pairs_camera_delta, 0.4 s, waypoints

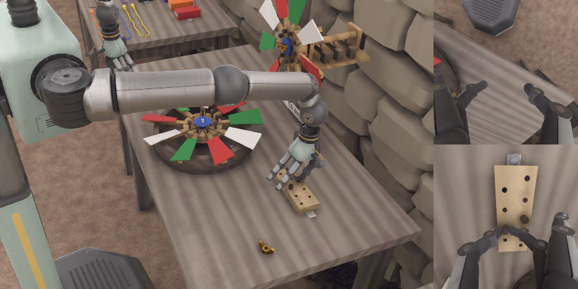R 252 97 1463, -7 79 61, -90 21 -37, 9, tips 0 -14 145, 23 89 140, 0 12 146, -23 93 137. L -358 -251 1735, 3 80 59, -70 -40 59, 65, tips 0 42 145, 23 -103 129, 0 -41 146, -23 -102 129. Base. Camera 1049, 1 -77 -63

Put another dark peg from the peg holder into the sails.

R: position x=-21 y=-44 z=-18 grip=-9 thumb thumb_x=+0 thumb_y=+8 thumb_z=-3 index index_x=+0 index_y=+1 index_z=-1 middle middle_x=+0 middle_y=-12 middle_z=-5 ring ring_x=+0 ring_y=-7 ring_z=+5 | L: position x=+0 y=+0 z=+0 grip=+1 thumb thumb_x=+0 thumb_y=+0 thumb_z=+0 index index_x=+0 index_y=+0 index_z=+0 middle middle_x=+0 middle_y=+0 middle_z=+0 ring ring_x=+0 ring_y=+0 ring_z=+0 | base forward=+0 left=+0 turn_left=+0.0
